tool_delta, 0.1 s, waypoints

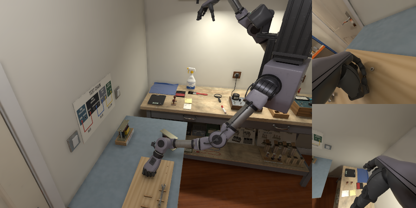R 343 130 1396, 0 100 0, -74 0 67, 96, tips 15 -12 123, 26 105 124, 5 106 125, -16 106 122, -40 102 103. L -54 951 773, 0 100 0, 71 0 70, 0, tips 16 -35 108, 22 -54 110, 5 -44 70, -11 -40 62, -27 -37 56. Base. Camera 1857, -1 50 87, 100 2 0

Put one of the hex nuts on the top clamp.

R500499500 L500500498t501497499i500503498m500500496r500499496l500499497 B500500500
